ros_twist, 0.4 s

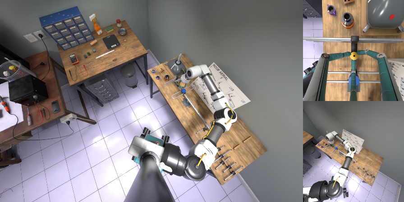R 668 -37 101, 16 19 -97, 36 -92 -12, 22, tips 0 -16 199, 19 8 199, -14 8 198. Base. Camera 72 15 1035, 33 13 -93, 36 -93 0

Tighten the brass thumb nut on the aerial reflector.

twist: {linear: {x: 0.001, y: -0.002, z: 0.000}, angular: {x: 0.33, y: 0.40, z: -1.99}}
gripper: {position: 0.007}
thumb: {thumb_x: 0.000, thumb_y: 0.010, thumb_z: -0.005}
index: {index_x: -0.012, index_y: -0.005, index_z: -0.006}
middle: {middle_x: 0.010, middle_y: -0.009, middle_z: -0.006}
cmd_vel: {linear: {x: 0.000, y: 0.000}, angular: {z: 0.000}}
